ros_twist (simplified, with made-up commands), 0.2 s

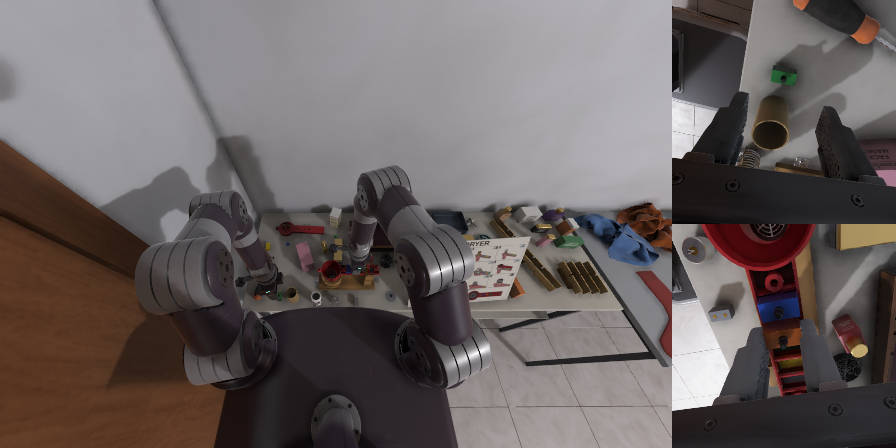R 369 -76 900, 0 0 -100, 100 0 0, 30. L 295 231 873, -1 0 -100, 100 9 -1, 61. Base. Head 0 56. Camera 14 1 1732, 56 0 -83, 0 -100 0

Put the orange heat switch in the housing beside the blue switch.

right_twist: {linear: {x: 0.000, y: 0.003, z: -0.005}, angular: {x: 0.00, y: 0.00, z: 0.00}}
right_gripper: {position: 0.026}
left_twist: {linear: {x: 0.000, y: 0.000, z: 0.000}, angular: {x: 0.00, y: 0.00, z: 0.00}}
left_gripper: {position: 0.061}
cmd_vel: {linear: {x: 0.000, y: 0.000}, angular: {z: 0.00}}
head: {pan: 0.00, tilt: 0.00}
